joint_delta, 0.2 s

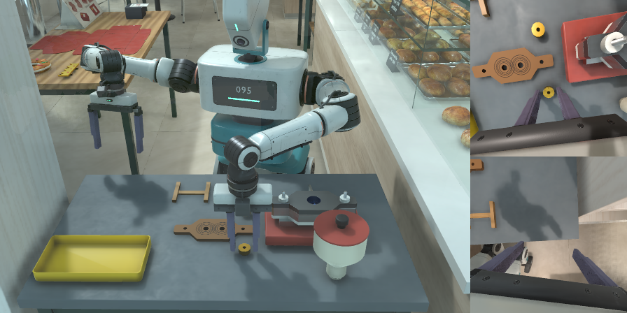R joints 146 80 -121 127 -74 98 -138, 343 -340 94, 14 1 -99, 8 -100 0, 128. L joints 105 16 -106 58 -72 88 55, 587 131 28, 0 0 -100, -26 97 0, 42. Torso joints 194. Base. Camera 1384 386 788, -81 -27 -52, -31 95 -3

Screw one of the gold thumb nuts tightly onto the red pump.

L493506497515492484508474 B500500500
